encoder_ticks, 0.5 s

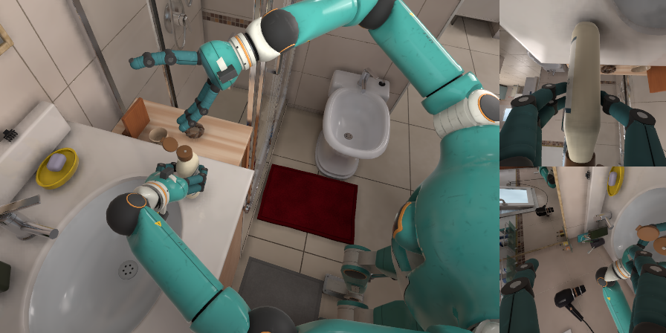R joints 131 66 -81 96 -106 31 48, 689 -21 338, 72 61 -33, -36 -8 -93, 126, tips 0 -75 146, 12 74 147, -12 74 147. L joints 105 37 -56 45 -55 74 19, 669 -16 108, -6 -81 -58, 100 -7 0, 36, tips 0 27 145, 12 -27 146, -12 -25 146. Torso joints 371. Camera 450 323 714, 11 -54 -83, -96 -28 5
3537,2803,1123,3137,842,2398,2595,126,0,-75,146,12,74,147,-12,74,147,3239,2470,1416,2558,1419,2887,2264,36,0,27,145,12,-27,146,-12,-25,146,371

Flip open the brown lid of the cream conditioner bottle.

3612,2875,1166,3191,953,2488,2549,126,0,-75,146,12,74,147,-12,74,147,3258,2476,1418,2557,1422,2899,2279,21,0,2,135,12,-6,140,-12,-6,139,371
